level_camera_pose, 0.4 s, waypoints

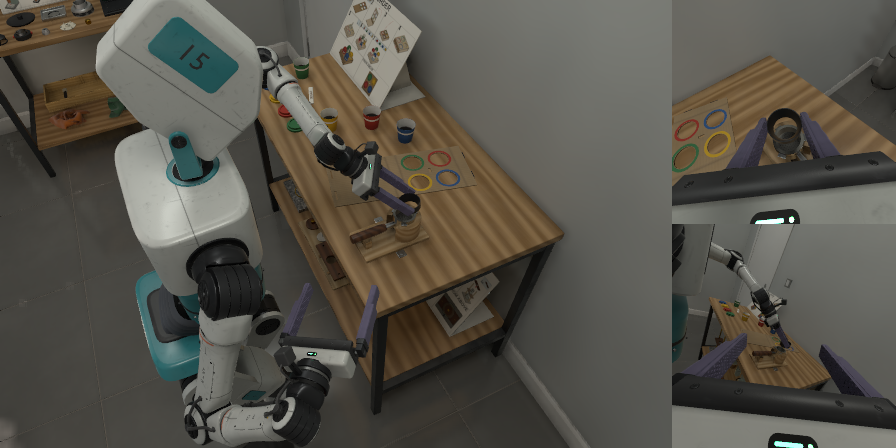R -27 824 516, 27 7 96, 93 -29 -24, 128. L 150 976 886, 77 63 -11, -14 0 -99, 58. Base. Camera 1104, -3 77 64, 100 4 0
R493706379527507596593471476128 L537744472577563489486500401058 B500500500

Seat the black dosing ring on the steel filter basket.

L536745471576564488485500401049
